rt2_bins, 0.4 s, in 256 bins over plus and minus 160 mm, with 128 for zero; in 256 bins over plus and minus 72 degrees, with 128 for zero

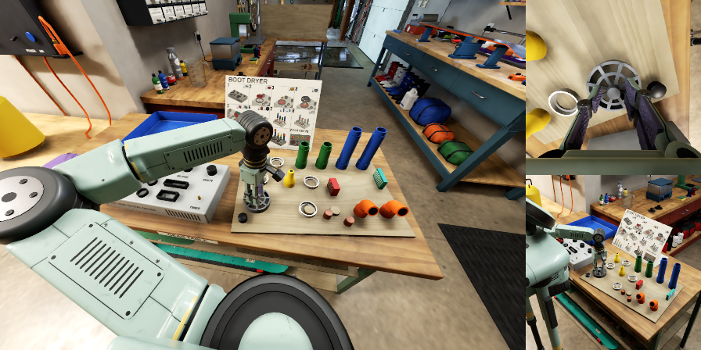R 586 89 54, 0 0 -100, -94 33 0, 38. Base. Camera 235 13 518, 69 11 -72, 16 -99 0

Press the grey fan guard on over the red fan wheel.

0 128 128 128 128 128 128 226 128 128 128
